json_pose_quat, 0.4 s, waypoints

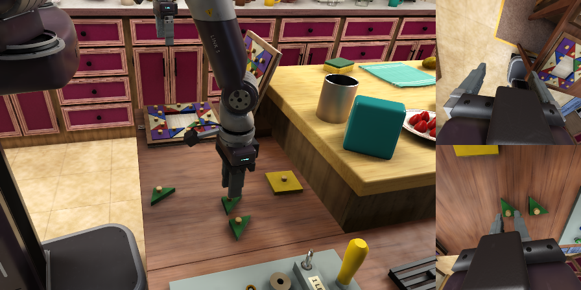R 394 -376 53, 1 -1 -100, -9 -100 0, 26. L 450 282 196, 1 0 -100, 0 -100 0, 94. Base. Camera 132 -820 502, 37 74 -55, 91 -42 5
{"right": {"position": [0.394, -0.376, 0.053], "rotation": [0.003, 0.999, -0.045, 0.003], "gripper": 0.026}, "left": {"position": [0.450, 0.282, 0.196], "rotation": [0.001, 1.000, 0.000, 0.005], "gripper": 0.094}, "base": [0.000, 0.000, 0.000]}

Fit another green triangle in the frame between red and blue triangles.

{"right": {"position": [0.392, -0.375, 0.028]}}
